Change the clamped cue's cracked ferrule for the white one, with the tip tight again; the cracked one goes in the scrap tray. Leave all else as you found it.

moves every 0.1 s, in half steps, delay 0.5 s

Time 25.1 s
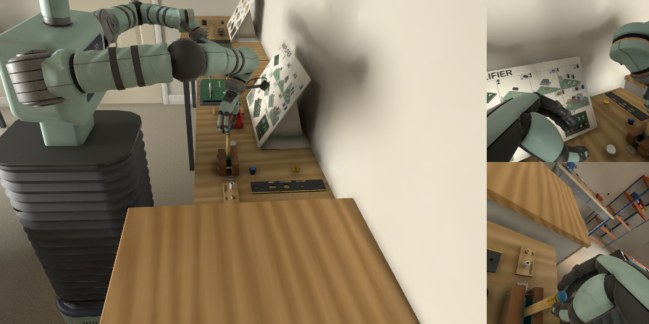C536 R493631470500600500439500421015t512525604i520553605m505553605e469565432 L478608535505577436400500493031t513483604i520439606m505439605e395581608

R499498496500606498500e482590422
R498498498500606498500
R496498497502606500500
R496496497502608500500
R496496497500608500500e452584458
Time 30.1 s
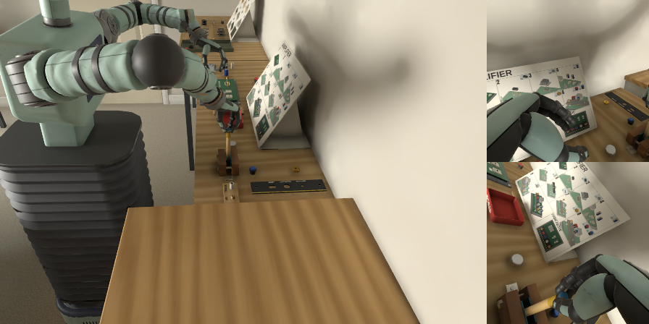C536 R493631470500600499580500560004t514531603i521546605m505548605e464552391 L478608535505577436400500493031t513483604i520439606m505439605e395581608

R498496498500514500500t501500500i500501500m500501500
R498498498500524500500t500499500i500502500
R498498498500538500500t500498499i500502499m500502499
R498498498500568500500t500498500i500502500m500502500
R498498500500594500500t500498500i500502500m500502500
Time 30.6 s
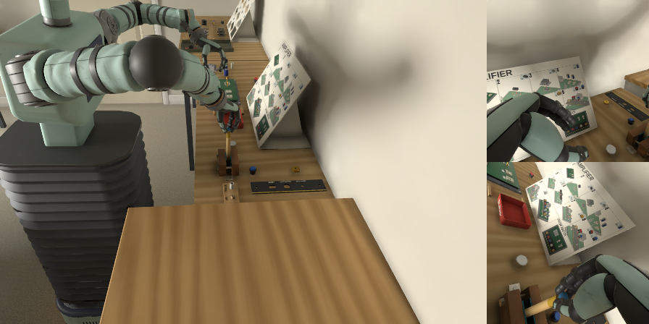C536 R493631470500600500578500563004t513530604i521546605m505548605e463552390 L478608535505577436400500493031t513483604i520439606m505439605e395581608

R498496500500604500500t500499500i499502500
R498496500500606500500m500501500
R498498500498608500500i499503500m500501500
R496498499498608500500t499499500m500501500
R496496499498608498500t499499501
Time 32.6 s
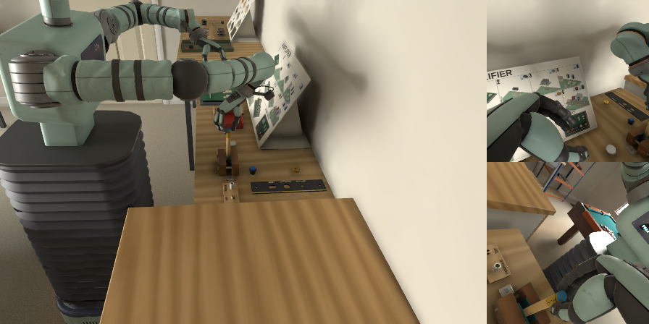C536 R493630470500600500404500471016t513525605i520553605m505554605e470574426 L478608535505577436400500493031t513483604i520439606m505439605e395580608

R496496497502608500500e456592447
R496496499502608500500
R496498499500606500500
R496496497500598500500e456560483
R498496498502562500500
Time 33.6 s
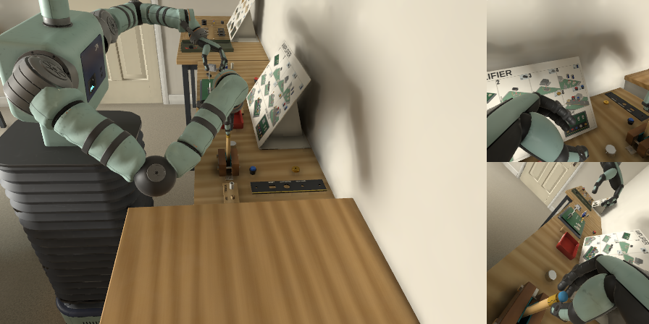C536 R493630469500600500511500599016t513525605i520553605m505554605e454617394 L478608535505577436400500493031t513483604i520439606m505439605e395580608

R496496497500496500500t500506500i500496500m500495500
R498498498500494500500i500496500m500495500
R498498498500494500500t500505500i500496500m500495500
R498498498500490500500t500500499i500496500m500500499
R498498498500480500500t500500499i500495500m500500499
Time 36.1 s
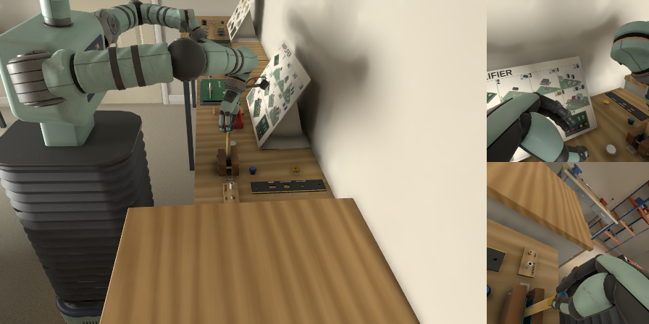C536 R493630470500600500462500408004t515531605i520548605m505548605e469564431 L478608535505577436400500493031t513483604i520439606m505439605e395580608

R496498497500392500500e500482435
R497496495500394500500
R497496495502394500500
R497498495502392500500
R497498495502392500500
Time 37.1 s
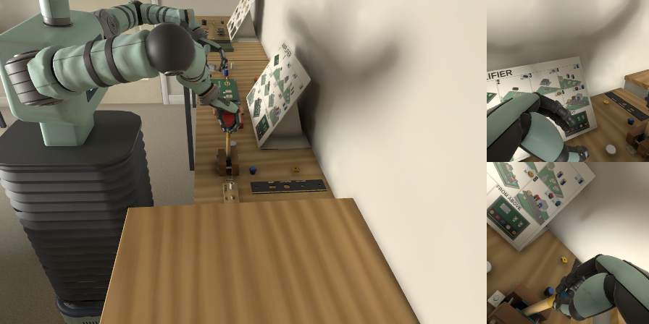C536 R493630470500600499599500510004t513531604i520547605m505548605e467550404 L478608535505577436400500493031t513483604i520439606m505439605e395581608

hold
R498496498502506500500t498511496i499496498m500494497
R498496498500512500500t499504499i500499500m500498499
R498498500500524500500t500499500i500501500m500501500
R498498500500540500500t500499500i500501500m500501500
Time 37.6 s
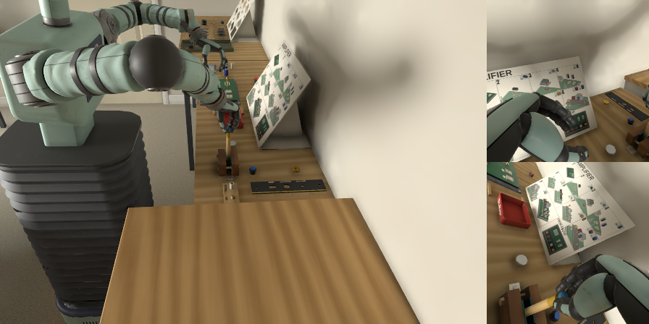C536 R493630470500600500578500563004t513531604i520547605m505548605e463552390 L478608535505577436400500493031t513483604i520439606m505439605e395581608

R498498498500568500500t500498500i500502500m500501500
R498498500500592500500t500498500i500503500m500502500
R498496500500604500500t500497500i500504500m500504500
R498496500500606500500m500503500
R498498500498606500500i500501500
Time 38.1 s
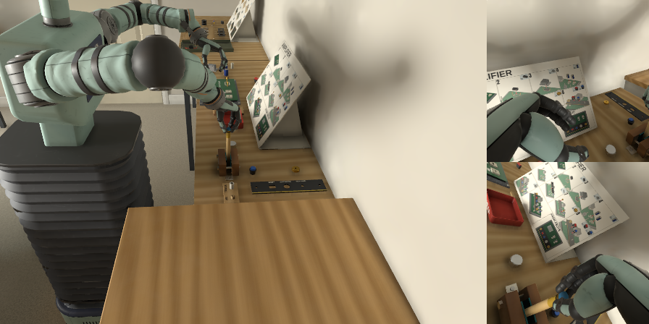C536 R493630470500600500586500551007t513529605i521548605m505550606e464552391 L478608535505577436400500493031t513483604i520439606m505439605e395581608

R498498500498608500500i499500500
R496496499498608498500i499500500
R496496497498606500500t500499500
R498498498500606500500e502538551
R498498498500606500500
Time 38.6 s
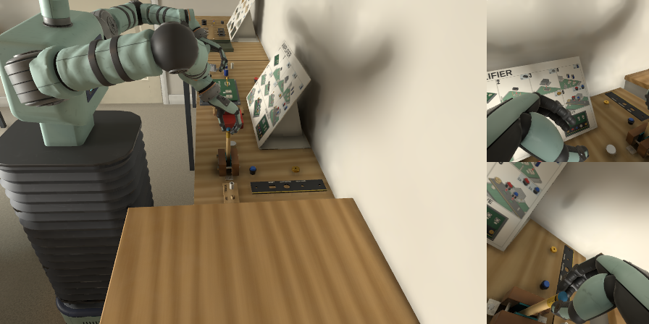C536 R493630470499600501593501464015t513526605i521553605m505554606e468551410 L478608535505577436400500493031t513483604i520439606m505439605e395581608

R498498498500606500500
R498498498500604500500
R498498498500604498500
R498498498500604498500e506550489
R499498496500604500500
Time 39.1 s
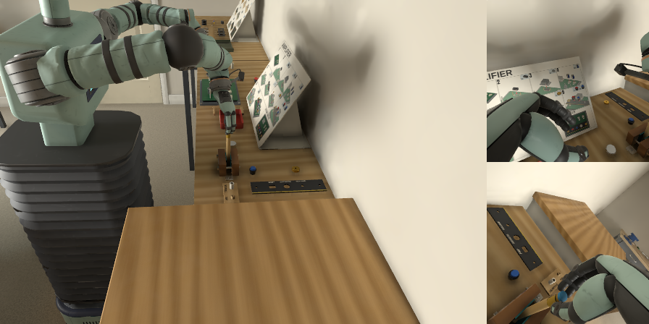C536 R493630470500600500516500401016t513525605i520553605m505554606e468557428 L478608535505577436400500493031t513483604i520439606m505439605e395581608

R499498494500606500500
R499498496500606500500
R499498496502604500500
R497498495500606500500e492584420
R496498497500606500500
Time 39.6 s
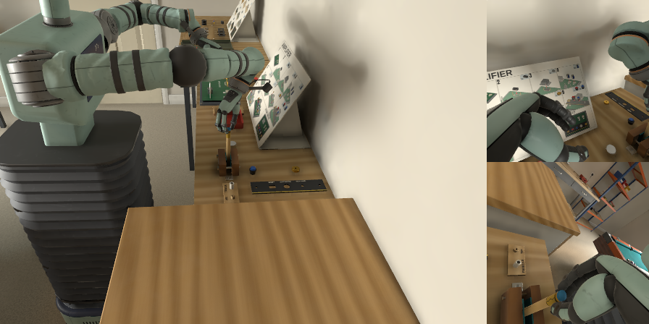C536 R493630470500600500424500435016t513525605i520553605m505554606e469568431 L478608535505577436400500493031t513483604i520439606m505439605e395580608

R496498497500608498500
R496496497500608498500
R496496497500608500500e455588449
R496498497502606502500
R498498498502606500500
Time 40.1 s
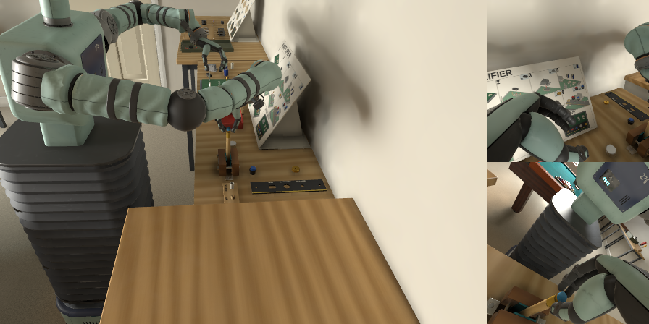C536 R493630470500600500405500531016t513525605i520553605m505554606e470586413 L478608535505577436400500493031t513483604i520439606m505439605e395580608

R498498498502600500500e456562483
R496496499502562502500
hold
R498498500500502500500
hold
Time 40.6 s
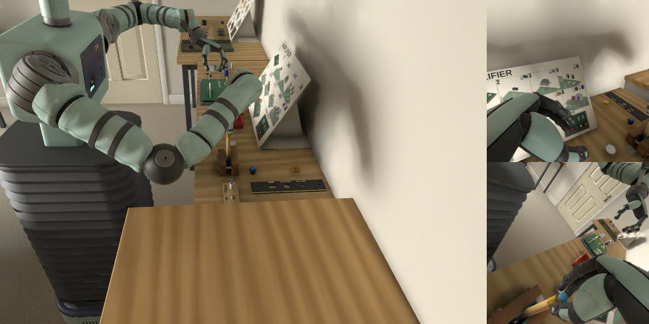C536 R493630470500600499477501597016t513525605i520553605m505554606e459610396 L478608535505577436400500493031t513483604i520439606m505439605e395580608

R498498498t500504500i500499501m500496500
R498498498500496500500t500506500i500496501m500494500
R498498498500494500500t500506500i500495500m500494499
R498498498500494500500i500493499m500493499
R498498498500490500500t500500499i500493499m500499499
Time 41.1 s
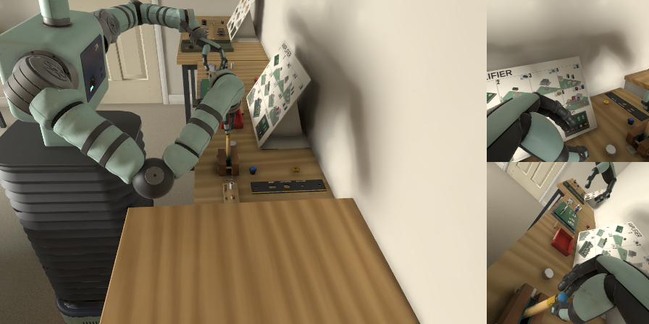C536 R493630470500600500515500599016t513525605i520553605m505554606e453618394 L478608535505577436400500493031t513483604i520439606m505439605e395581608

R498498498500480500500t500505498i500498499m500498498
R498496498500464500500t501512496i499497498m500495497
R498496498500434500500t501516495i498495498m499493497
R498498498500406500500t501513496i499496498m499495498
R498496500500396500500t501513496i499495498m499494498
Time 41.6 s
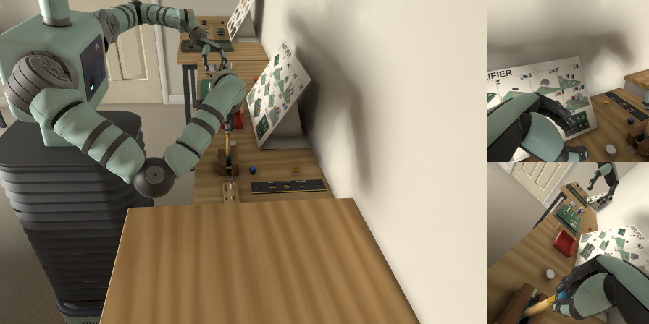C536 R493630470500600500511500599007t513529605i520548606m506549606e453618394 L478608535505577436400500493031t513483604i520439606m505439605e395581608

R498496500500394500500t501514495i499494497e546416556
R498496500500392500500t500516494i499493498m500493497
R498496502500392498500
R496496499500394498500
R496496499500394500500i498493497
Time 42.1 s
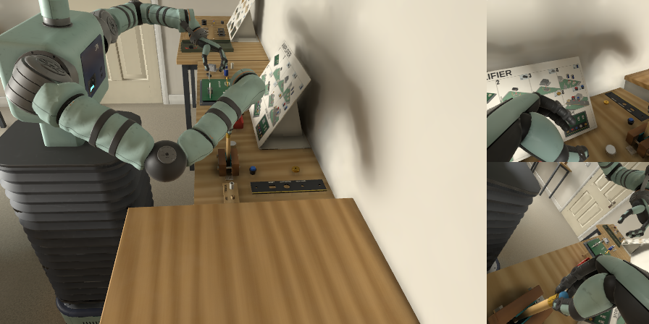C536 R493631469500600500452500588005t513530604i520548605m505548605e460608396 L478608535505577436400500493031t513483604i520439606m505439605e395581608

R496496501500392500500
R496496499500392498500
R496496499500392498500
R494496499498392498500e492456541
R494496497498392498500
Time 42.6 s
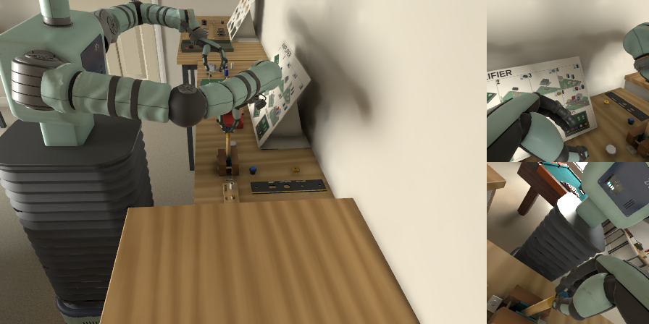C536 R493630470500600500400500505004t514531604i521547605m505547605e470584414 L478608535505577436400500493031t513483604i520439606m505439605e395580608

R496498497500390500500
R496496497500392500500
R494496497500394498500t498515495e499468480
R496498497500394500500
R497496495500392500500
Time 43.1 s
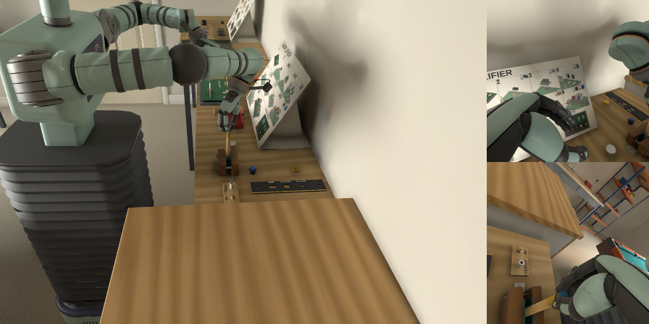C536 R493630470500600500444500417004t514531604i521547605m505548605e469567431 L478608535505577436400500493031t513483604i520439606m505439605e395580608

R497496495500394500500
R496498497502394500500e500482435
R496496497502394500500
R499496496502394500500
R498498498502394500500
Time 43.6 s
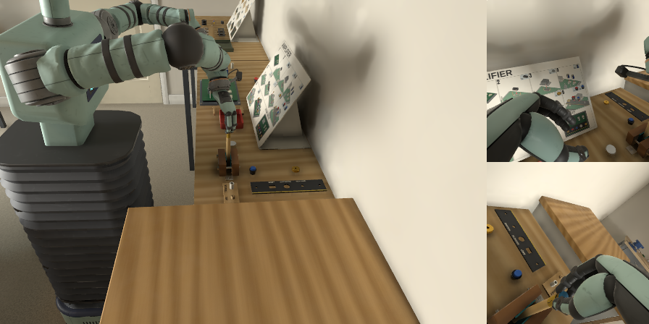C536 R493630470500600499543500410004t513530605i520547605m505547605e468556427 L478608535505577436400500493031t513483604i520439606m505439605e395580608

R498498498502394500500
R499498496502394500500
R498498498502400500500
R498496498502438500500
R500494498
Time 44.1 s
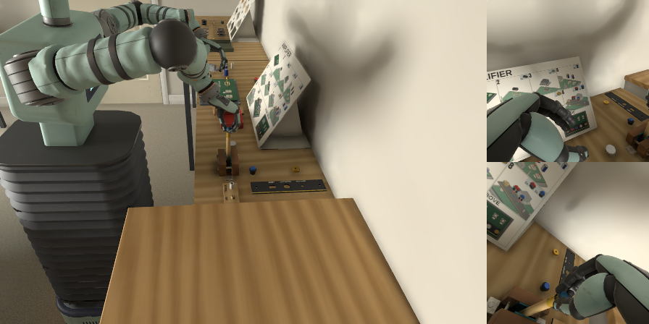C536 R493630470500600499599500490004t512531605i520547605m505548605e467550409 L478608535505577436400500493031t513483604i520439606m505439605e395581608

R500494500
R498492500
R498494498
hold
Rt502515494m500492496
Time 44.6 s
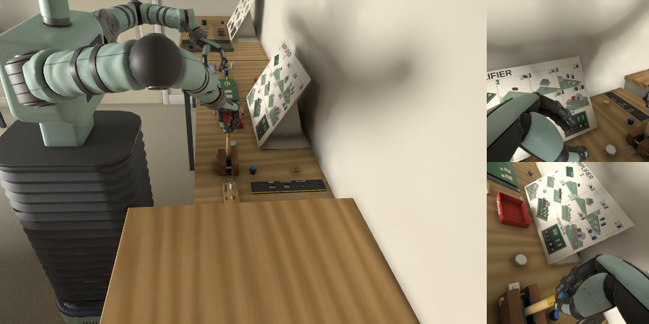C536 R493630470501600499578500563004t511531605i520547605m505548605e463551390 L478608535505577436400500493031t513483604i520439606m505439605e395581608

hold
hold
R498494500
R498490498 L499498496
R501482496 L500500488504502501500
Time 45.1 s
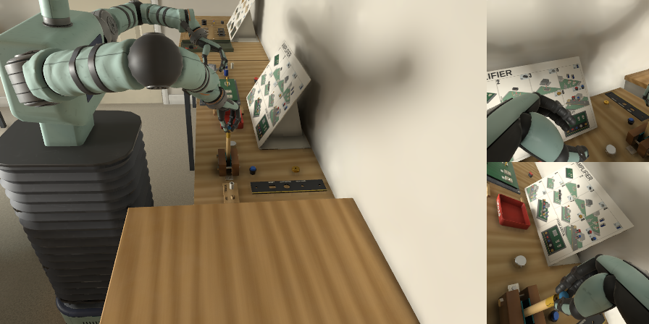C536 R493629470500600500578500563004t511531605i520547605m505549605e463551390 L478608535505577436400500493031t513483604i520439606m505439605e395581608

R503472492 L502502474508504499500
R511462481500498498500 L509504453514508498500
R521454471501498496500 L514510433521510497500
R535450457502500490500t503514495m500491496 L519512418527512496500
R543452444503500482500 L521514406531514497500
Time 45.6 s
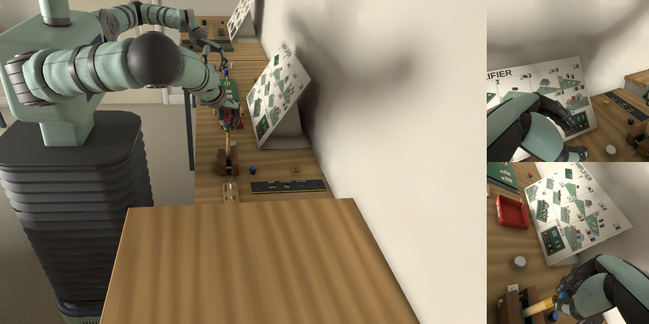C536 R493628470500600500578500563004t511532604i520547605m505549606e463550390 L478608535505577436400500493031t513483604i520439606m505439605e395581608

R550454435502500474500 L521516402533516497500
R556456428503500470500 L519516402533516495500
R556458426503500468500 L519516404531516495500
R556460426503502466500 L519516404531514497500
R558460428503502466500 L519516406531514497500e583500393
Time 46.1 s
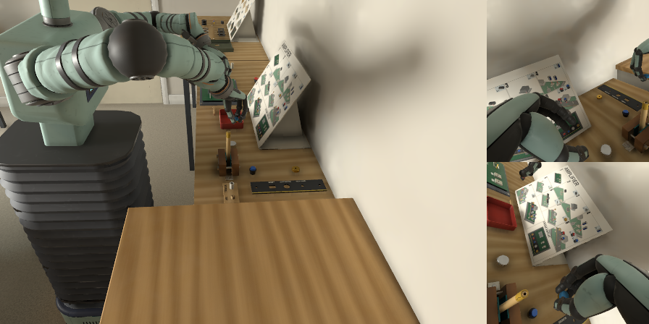C536 R500617462506600501577495563004t512531604i521547605m505549606e458544384 L482612519501588452400502502031t513483604i520439606m505439605e414588602

R557462430503500466500 L518518408529514496500
R552466437503500470500 L515520415525512496500
R545470446502500474500 L512518425519510497500
R530476464501500480500e489532478 L507516444510506500500
R517484480502500488500e496532485 L502516460504502499500
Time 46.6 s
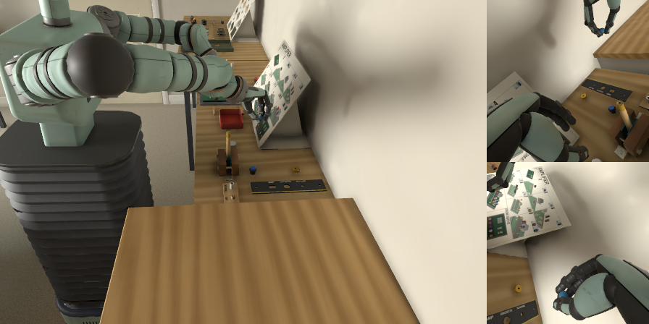C536 R517606442535594503572471562004t513531604i521547605m505548605e448545369 L489618493499598481402502518031t513483604i520439606m505439605e444591579

R507490493501500494500 L500510476
R500494500 L500504488
L499500496
hold
L498498502
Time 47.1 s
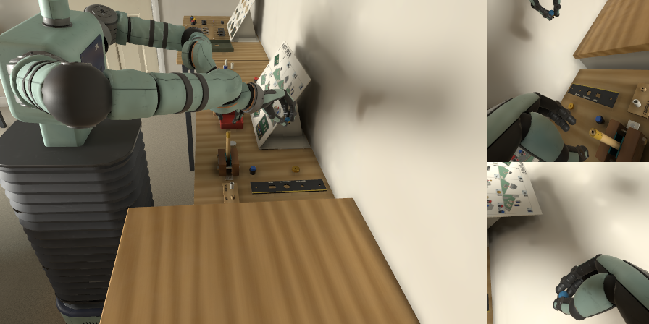C536 R530598428556583505563454562004t513531604i521547605m505548605e442552360 L492624472500600500404499527031t513483604i520439606m505439605e458590554

hold
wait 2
R497496506 L497496504
R497496508 L497496506
hold
hold
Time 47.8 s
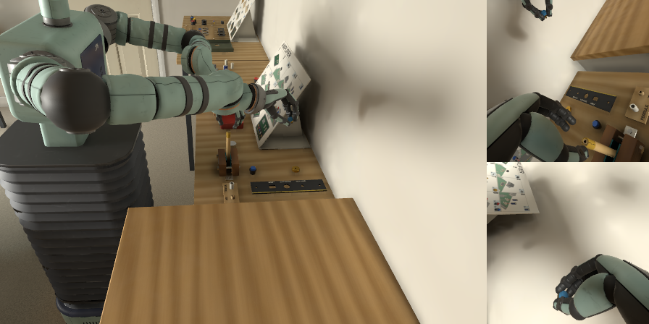C536 R531598427557582506563452562004t513531604i521547605m505548605e441554359 L493625469500600500404500527031t513483604i520439606m505439605e459591549

hold
L496514501t500496500i500505500m500505500
L496530501i500506500
L498532502t500496500i500506500m500505500
L500528502t500496500i500506500m500505500
L498518502t499496500i500506500m500505500
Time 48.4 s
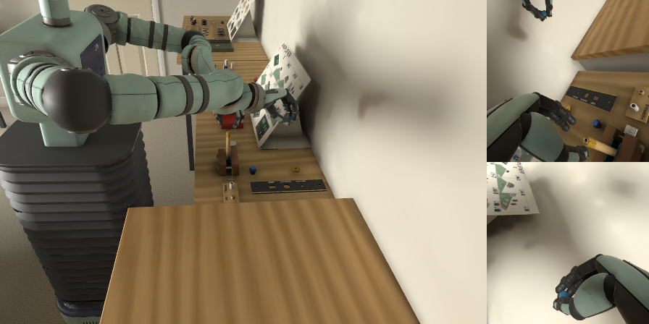C536 R531597428557582506563452562004t513531604i521547605m505548605e442554359 L493625470500600500404500527031t513483604i520439606m505439605e459591550

L496510501t499496500i500506500m500505500
Lt500496500i500506500m500505500
Lt500495500i500506500m500505500
Lt500495500i500507500m500505500
Lt500495500i500501499m500501500
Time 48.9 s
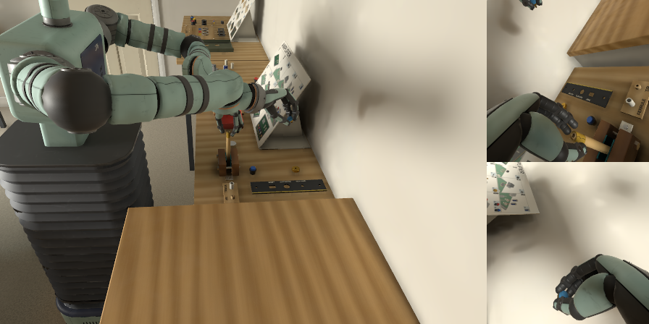C536 R531597428557582506563452562004t513531604i521547605m505548605e442554359 L493633470500600500404500527019t513478605i520447606m505445605e457596550

Lt500498500i500502499m500502499
Lt500495498i499505498m500503498
Lt501492497i498508498m500506498
Lt501489496i498509497m500507497
hold
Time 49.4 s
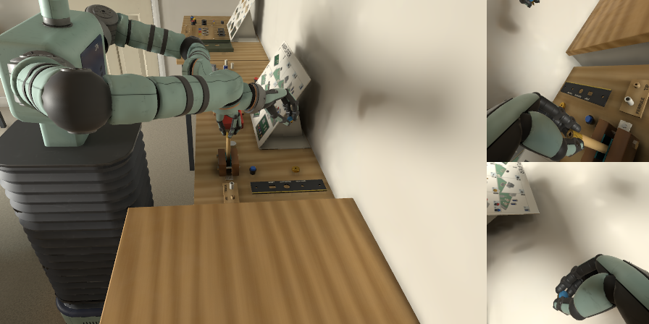C536 R531598427557582506563452562004t513531604i521547605m505548605e442554359 L493634470500600500404500527007t513472605i520454607m505452606e457597550

hold
L498492502i498506498m499506497
L498486502
L497480504
L497472504
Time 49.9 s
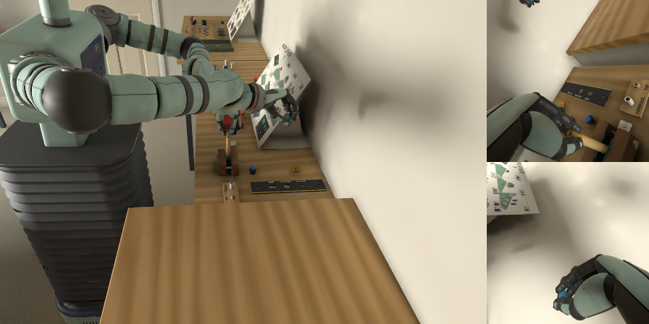C536 R531598428557582506563452562004t513531604i521547605m505548605e442554359 L493634470500600500404500527004t513470604i521455606m506452606e457597550

L498466502
Rt503515494i497492497 L497460504
L497458510498498500500
L498460516496492499500
Rt501510496i499495498m500494497 L498466536490482497500
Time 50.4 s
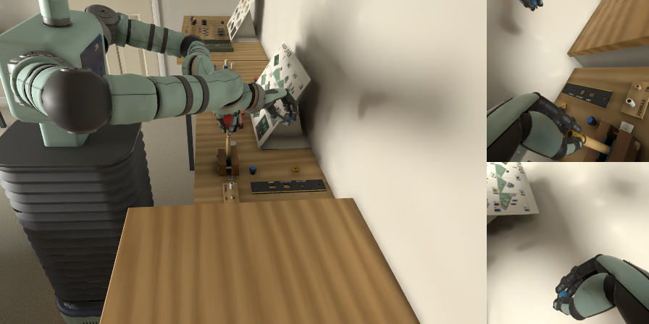C536 R531597427557582506563452562004t513531604i521547605m505548605e442554359 L493631470500600500404500527004t513470604i521455606m505453605e457595550

L499474561485472494500
Rt499511496 L497488585479460493500
Ri499494498m500495498 L497498599475452490500
L496510605475452490500
L496522605475452490500
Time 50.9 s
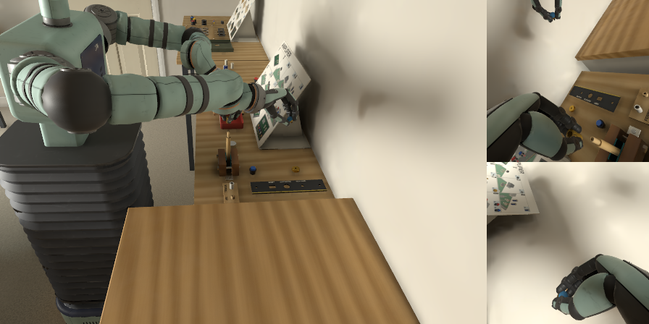C536 R531597428557582506563452562004t515531605i519548605m505548605e442554359 L493621472501600498403501523004t513470604i521455606m505453605e459589551

L498532603477452490500
L499538601479454491500
L497542599477456490500
L497542599477456490500t502490497i498507497
L495544598477456490500
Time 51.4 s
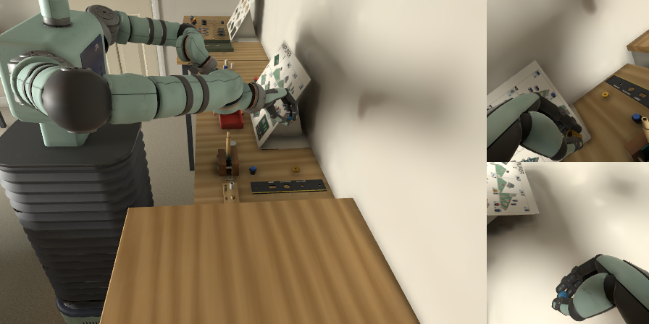C536 R531597428557582506563452562005t514530604i520548605m506548605e442554359 L493621496514597479402510481004t513470604i521455606m505453605e449591572

L495544596479456491500
L498544589481458491500e437526527
Rt498511496 L498546579481462493500e435548512
L497544560485472494500e439562499
L498540542491480495500e453560489
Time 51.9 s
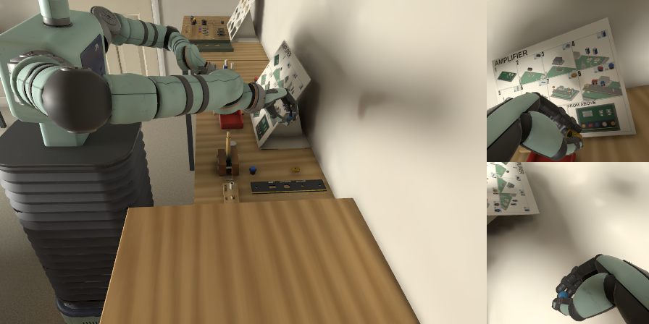C536 R531597428557582506563452562005t514530604i520548605m506548605e442554359 L493632524535588468421509439004t513470604i521456606m505453605e430599590

L499530522496488497500e472546486
L499520508e486530488
L498508500
hold
hold
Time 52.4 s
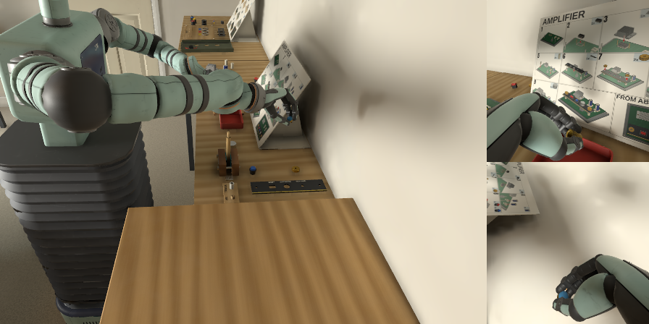C536 R531597428557582506563452562005t513530604i520548605m506548606e442554359 L494645545551579467446500416004t513471604i521456606m505453605e411609596

hold
hold
hold
L500498498
L501498496
hold
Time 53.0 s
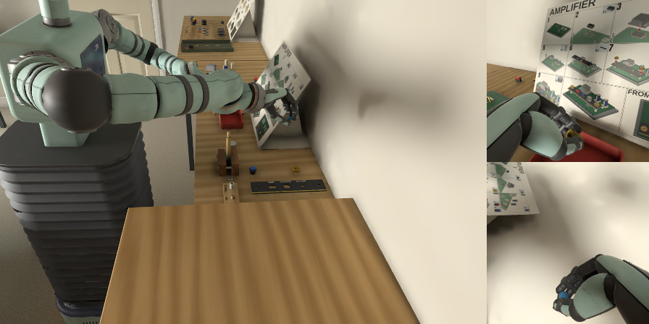C536 R531597428557582506563452562005t512530604i520547605m506549606e442554359 L494649547553579469449500414004t513471604i521456606m505453605e406616594

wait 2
L498504502
L498512502e491518491
L496520501e484532483
Rt501511497i499495499m499493497 L496528501e481536481
L498532500e481534479
L498534500
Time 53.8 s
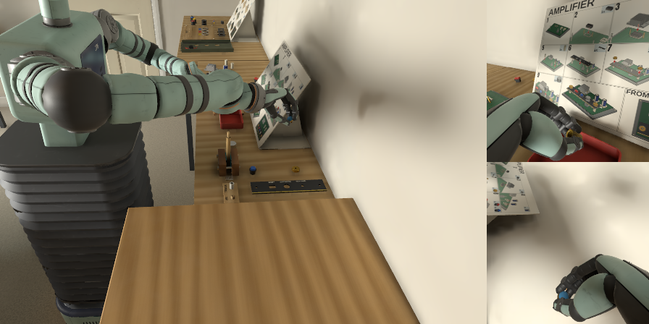C536 R531597428557582506563452562005t512530604i520547605m506549606e442554359 L494649547553579468449500414004t513471604i521456606m505453605e407616594

L498530500
L498524500
L498516500
L498508500
hold
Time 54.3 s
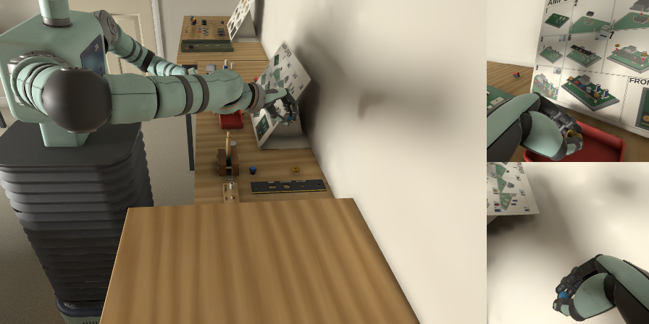C536 R531597428557582506563452562005t513531605i520548606m505548606e442554359 L494656547553579468449500414004t513471604i521456606m505453605e403624590

hold
hold
L498498502t501494498i499503499m500502499
Lt500499500i500501500m500501500
L498498500t500501500i500499500m500499500
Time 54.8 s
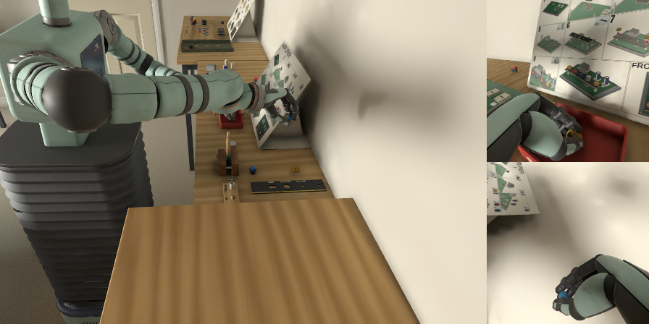C536 R531597428557582506563452562005t513531605i520548606m505548606e442554359 L494662547553579468449500414004t513471604i521456606m505453605e401626588

L498496500t500502500i500499500m500498500
L498488500t500502500i500498500m500498500
L498480500t500502500i500497500m500497500
L498468500t500508500i500488500m500492500
L499454496500502500500t500510500i500486500m500489500
L497444483504506501500t500507500i499489499e519486507
L493438469506512503500
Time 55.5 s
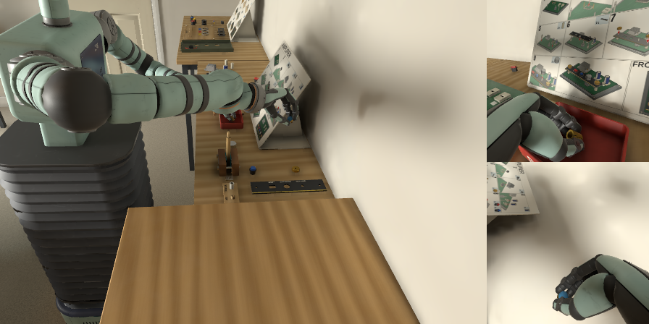C536 R531597428557582506563452562005t513531605i520548606m505548606e442554359 L494662547553579468449500414008t512473605i521454606m505451605e401626588

Rt499510497i499494498 L491438450510518503500
L488436431514526504500
L486436419517532507500e558494477
L485436413517534507500e570492468
L485436411517534507500e573494459
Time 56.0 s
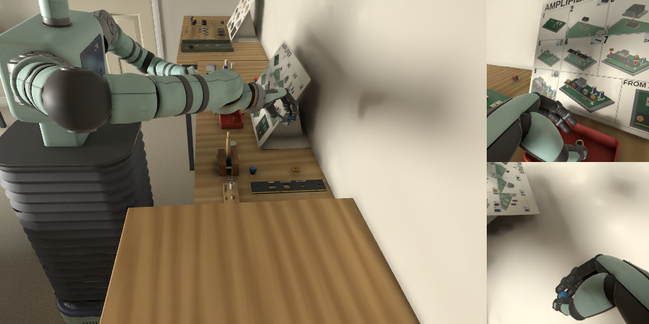C536 R531597428557582506563452562005t513531605i520548606m505548606e442554359 L493651545551580468446501416029t512482605i520440605m505440606e403624590

L485438411517534509500e577492449
L486438409517534509500e580486439
L486442407517536507500e581480434
L488452405517534507500e576476429
L495464402517534507500
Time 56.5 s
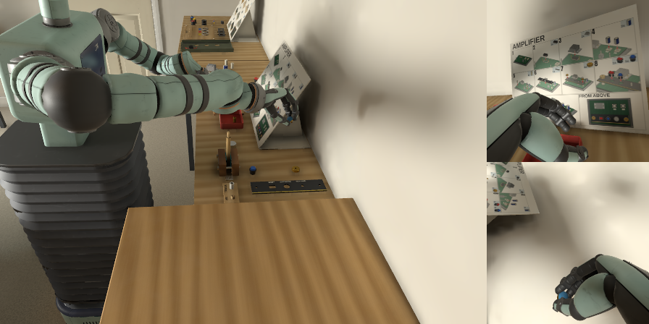C536 R531598428557582506563452562005t512530605i520547605m505548606e442554359 L490635524538587468425509434031t512483605i520439605m505439606e417623584

Rt501511496 L500474397517534507500
L502486393517534509500
L507494392517534509500
L507498392515534506500
L508500396515534506500
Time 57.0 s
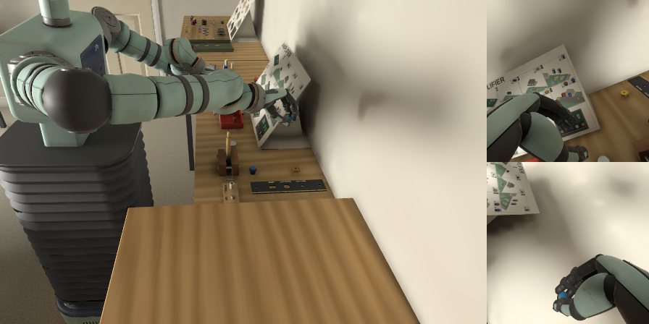C536 R531597428557582506563452562005t512530605i520547605m505548606e442554359 L486620498522594474407512464031t512483605i520439605m505439606e438619567

L509508400515532506500
L513526413511528506500e517466442
L517546428509524505500e510476459
L522568447506520503500e497502465
L524582459504514501500
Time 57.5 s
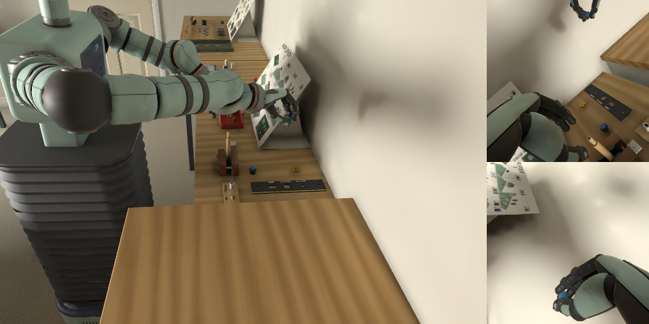C536 R531598427557582506563452562004t512530605i520547605m505548606e442554359 L488619468508599487400508498031t512483605i520439605m505439606e453610543

L523584471502510500500
L517580478502508500500
L510568487
L507552497498502500500
L502534502
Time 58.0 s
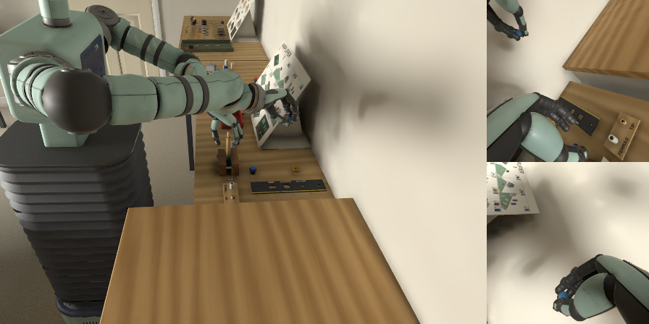C536 R531597427557582506563452562004t512530605i520547605m505548606e442554359 L493632447501600498402501522031t512483605i520439605m505439606e456604526

L499518504
hold
L498500502
hold
hold
